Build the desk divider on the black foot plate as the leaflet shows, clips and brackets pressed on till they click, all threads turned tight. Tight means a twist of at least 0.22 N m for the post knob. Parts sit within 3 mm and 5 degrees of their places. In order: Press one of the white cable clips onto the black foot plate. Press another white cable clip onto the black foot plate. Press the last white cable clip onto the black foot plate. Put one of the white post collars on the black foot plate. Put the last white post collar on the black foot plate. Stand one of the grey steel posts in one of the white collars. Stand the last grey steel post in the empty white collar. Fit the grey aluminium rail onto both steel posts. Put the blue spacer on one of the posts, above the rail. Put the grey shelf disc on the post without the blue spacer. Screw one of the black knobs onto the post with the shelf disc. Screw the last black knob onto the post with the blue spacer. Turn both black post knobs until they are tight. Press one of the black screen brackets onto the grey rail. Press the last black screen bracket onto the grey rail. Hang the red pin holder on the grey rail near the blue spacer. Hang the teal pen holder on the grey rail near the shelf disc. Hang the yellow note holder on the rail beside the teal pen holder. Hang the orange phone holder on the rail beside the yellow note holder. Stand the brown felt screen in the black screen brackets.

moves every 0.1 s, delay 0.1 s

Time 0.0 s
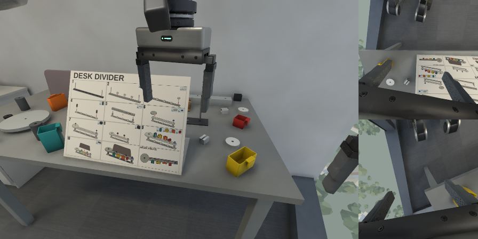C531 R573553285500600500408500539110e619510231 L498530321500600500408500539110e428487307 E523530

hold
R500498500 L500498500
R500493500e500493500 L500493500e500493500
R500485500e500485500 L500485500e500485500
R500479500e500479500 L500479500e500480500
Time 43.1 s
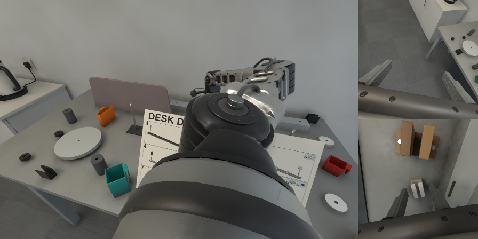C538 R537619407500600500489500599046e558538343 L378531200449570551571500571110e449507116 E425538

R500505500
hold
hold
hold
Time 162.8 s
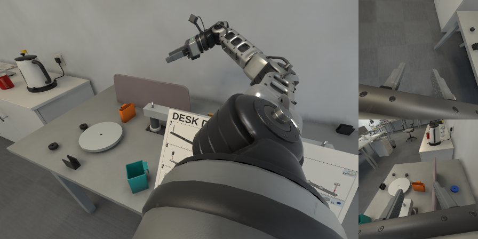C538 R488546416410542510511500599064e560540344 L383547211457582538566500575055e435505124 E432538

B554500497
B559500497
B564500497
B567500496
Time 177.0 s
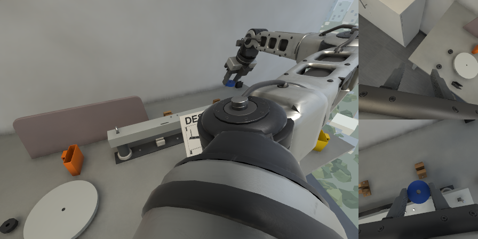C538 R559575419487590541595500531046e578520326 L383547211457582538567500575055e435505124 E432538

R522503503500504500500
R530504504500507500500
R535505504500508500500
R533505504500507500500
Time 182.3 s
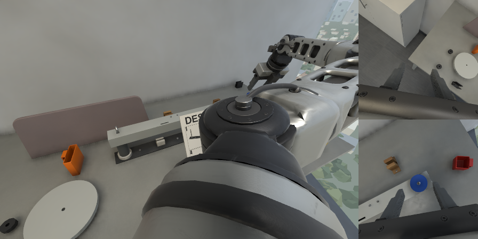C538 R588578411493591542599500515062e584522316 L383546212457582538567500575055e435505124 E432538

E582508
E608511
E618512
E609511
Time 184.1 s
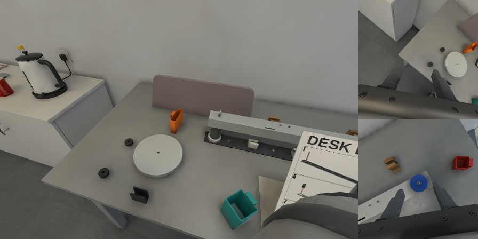C542 R683577312522591536585500448062e620520243 L406552295504583555597484517076e380507196 E472542

L529523512499498482500
L530523512499498482500
L530524511499498481500
L530523512500498481500
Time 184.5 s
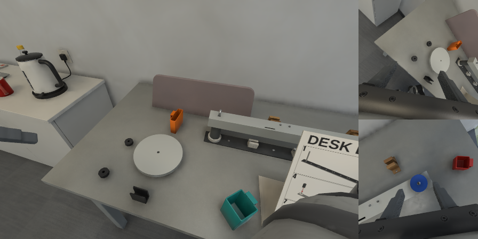C542 R683577312522591536585500448062e620520243 L419562300525580554589459520090e378510204 E472542

L529523512500498482500
L529523512501498482500
L529522512502498482500
L529521513502498482500
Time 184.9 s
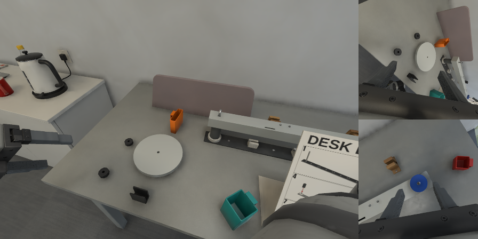C542 R683577312522591536585500448062e620520243 L432572306545570555573436523090e377515212 E472542

L529521513503498482500
L528522513504498482500
L528521512504498482500
L528521512505498483500
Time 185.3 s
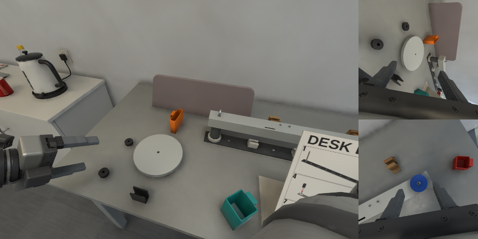C542 R683577312522591536585500448062e620520243 L445582311560553559552417521090e376526220 E472542

L527520512505497483500
L526520512505497483500
L525519511505498484500e518564498
L523518510504498485500
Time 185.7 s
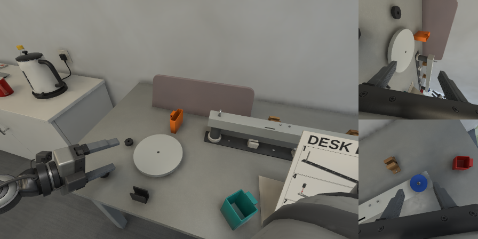C542 R683577312522591536585500448062e620520243 L456590317569532565529406516090e379549223 E472542

L517514508503498488500
L511510504502498492500
L505504502
hold
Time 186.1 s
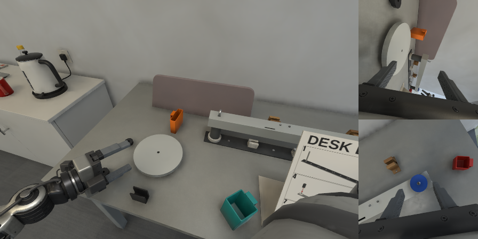C542 R683577312522591536585500448062e620520243 L463596320571519568513402513090e388570222 E472542

L500500500
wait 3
L501504500
L501510501
L500518501
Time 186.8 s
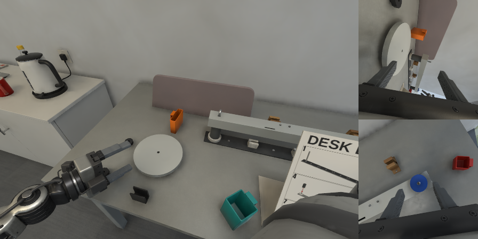C542 R683577312522591536585500448062e620520243 L463596320571519568514402513090e389571221 E472542

L500523501
L502522502501501499500
L502518504
L504511505500500500500
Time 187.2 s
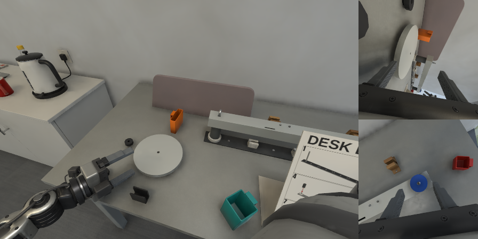C542 R683577312522591536585500448062e620520243 L463605321572518567513402512090e394578220 E472542

L506505506
L508502507
L508501507
L506500507
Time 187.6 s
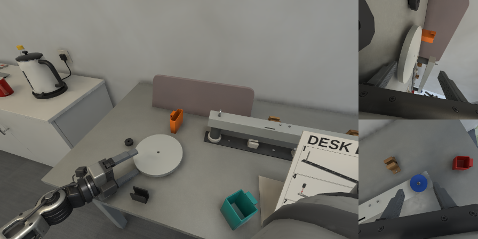C542 R683577312522591536585500448062e620520243 L466608323572518567513402512090e397581223 E472542

L505500505
L504500503
hold
hold
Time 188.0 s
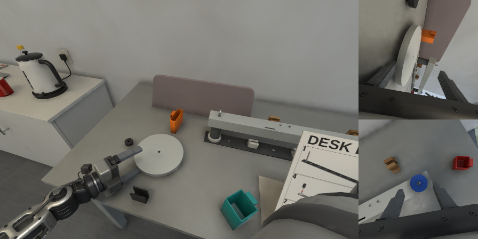C542 R683577312522591536585500448062e620520243 L468608325572518567513402512090e398581225 E472542

L499500500500500500460
L499500500500500500460
L500500500500500500460
L500499500500500500490
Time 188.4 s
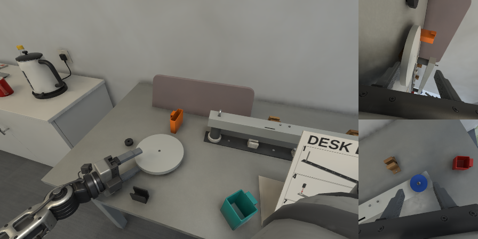C542 R683577312522591536585500448062e620520243 L468608326572518567513402512057e398581225 E472542

L500500500500500500460
L500502500499500501460
L500503500498500502482
L500503500498500503500
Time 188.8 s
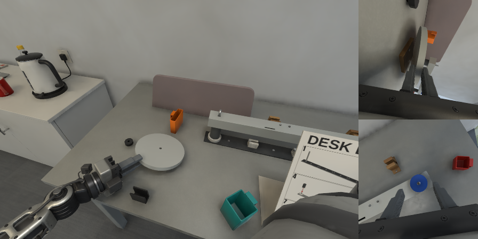C542 R683577312522591536585500448062e620520243 L468609325572519567514402513014e398581226 E472542

L500504500497500503500
hold
hold
hold
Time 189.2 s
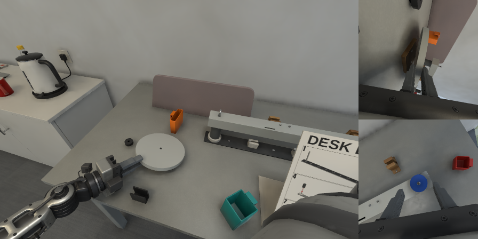C542 R683577312522591536585500448062e620520243 L468610326571523567517403516014e396578228 E472542

hold
hold
hold
L500497500
L500492500500500500500
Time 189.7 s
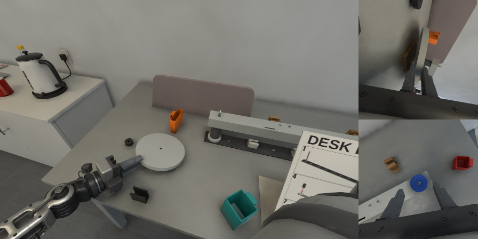C542 R683577312522591536585500448062e620520243 L468610326571523567517403516014e396578228 E472542

L500483500503500498500
L500476501506500494500
L501474500509500490500
L501476500511500488500
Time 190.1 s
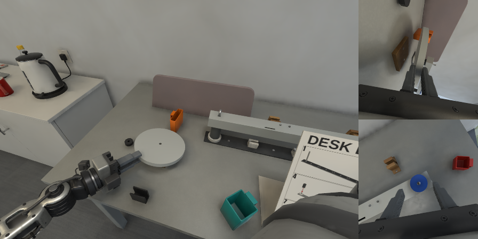C542 R683577312522591536585500448062e620520243 L468602326572517568512401512014e395577227 E472542

L500483500509500490500
L500489501506500494500
L500494501504500497500
L500497500
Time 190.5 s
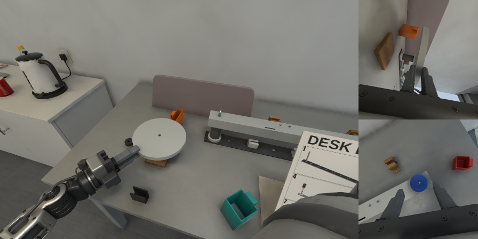C542 R683577312522591536585500448062e620520243 L468596326573501568501400501014e402586221 E472542

hold
hold
L503497501501501499500
L507493503501503499500
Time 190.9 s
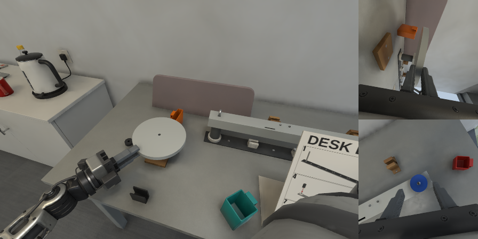C542 R683577312522591536585500448062e620520243 L468596326573500568500400500014e403586221 E472542

L514486505501505499500
L520479508501507499500
L528474512500509499500
L534473515500510499500
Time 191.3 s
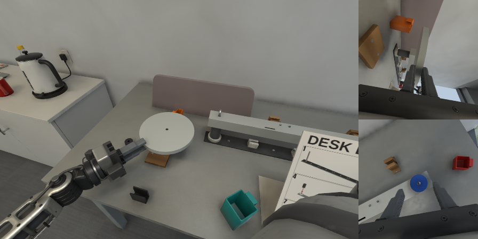C542 R683577312522591536585500448062e620520243 L475589329579500562500400500014e402584227 E472542

L539474517501509499500
L541478519501508499500
L543483520501506499500
L544488521501504499500
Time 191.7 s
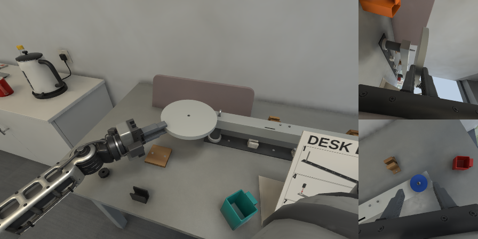C542 R683577312522591536585500448062e620520243 L492579336586500551500400500014e406578245 E472542

L543493522501502499500
L542496521500501500500
L536498518
L529499515
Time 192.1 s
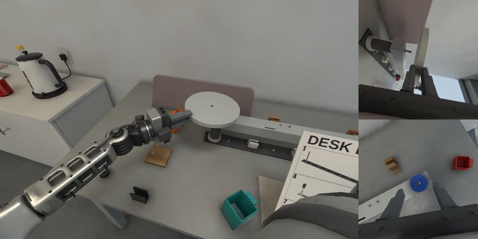C542 R683577312522591536585500448062e620520243 L511576345588500547500400500014e420575259 E472542

L519500511
L511499506
L504499502
hold
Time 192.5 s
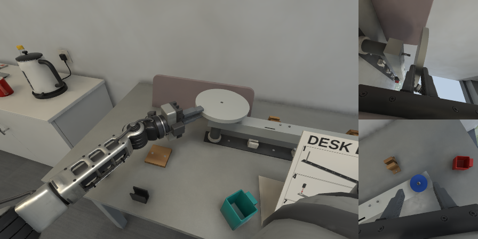C542 R683577312522591536585500448062e620520243 L519577350588500548500400500014e429574264 E472542

L500500500
hold
hold
L500502499501500498500
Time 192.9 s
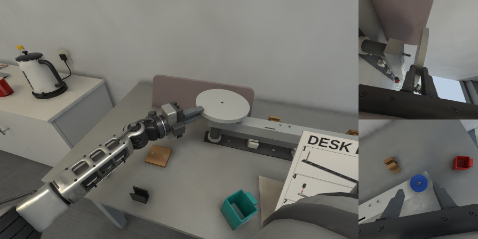C542 R683577312522591536585500448062e620520243 L519577350588500548500400500014e429574264 E472542

L500505499
L500508500
L500509500
L500509499
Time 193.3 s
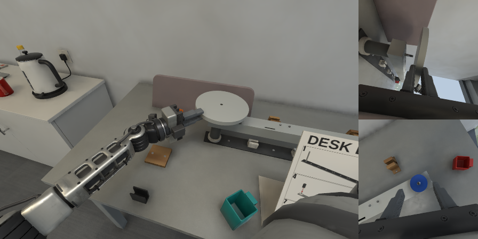C542 R683577312522591536585500448062e620520243 L519580350588499548499400499014e431576263 E472542

L500508500500500499500
L500506500
L500505500
hold
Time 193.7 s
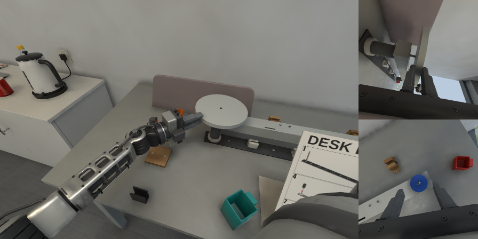C542 R683577312522591536585500448062e620520243 L519583350588499548499400500014e433578262 E472542

hold
hold
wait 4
L500501499
L500505499
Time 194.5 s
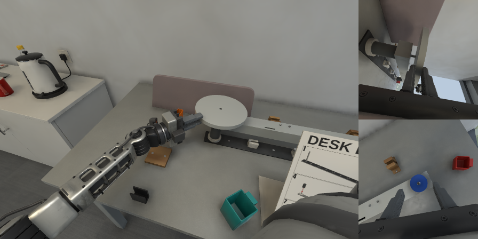C542 R683577312522591536585500448062e620520243 L519584350588499548499400500014e433578262 E472542

L500507500
L500507500
L500507499
L500505499
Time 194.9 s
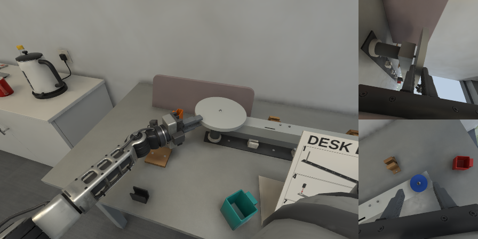C542 R683577312522591536585500448062e620520243 L519587350588499548499400500014e434579261 E472542

L500502500
hold
hold
hold
L500499499500500500520
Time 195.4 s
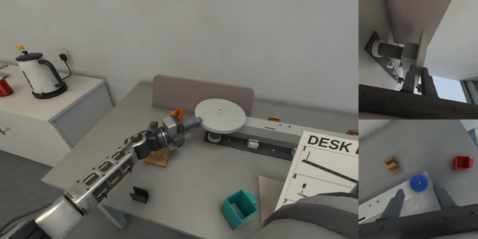C542 R683577312522591536585500448062e620520243 L519588350588499548499400500014e435580261 E472542

hold
L499500500
hold
L499500500
L496500498
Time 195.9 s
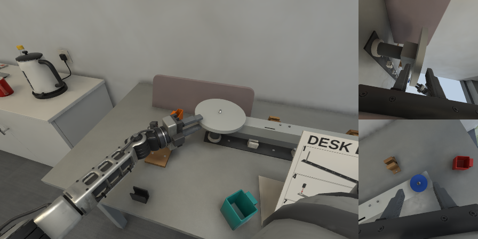C542 R683577312522591536585500448062e620520243 L519588349588499548499400500034e435580261 E472542

L491501495
L484501491
L478501488
L481500490
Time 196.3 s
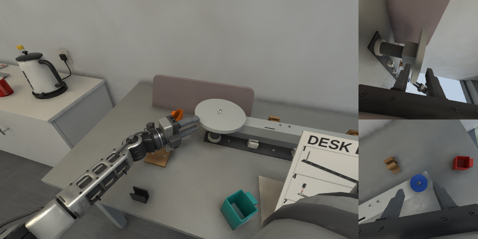C542 R683577312522591536585500448062e620520243 L515588347588499548499400500034e431581259 E472542

L488500493
L495500497
L498500499
hold
